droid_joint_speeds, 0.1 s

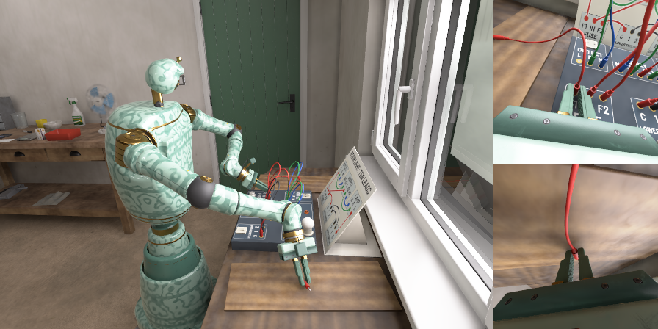R joints 81 29 -102 55 77 -84 131, 637 -377 31, 25 -50 -83, 90 43 1, 11. L joints 64 45 -104 124 19 -97 -49, 469 170 66, 84 0 -55, 0 -100 0, 10. Torso joints 315. Base. Camera 623 -1114 717, -17 91 -37, 98 16 -7

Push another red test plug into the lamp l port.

[0.33, 0.34, 0.54, 0.26, 1.24, -0.63, -0.13, 1.00, -0.03, 0.01, 0.00, 0.03, -0.09, -0.03, 0.04, 0.77, 0.001, 0.000, 0.000, 0.00]
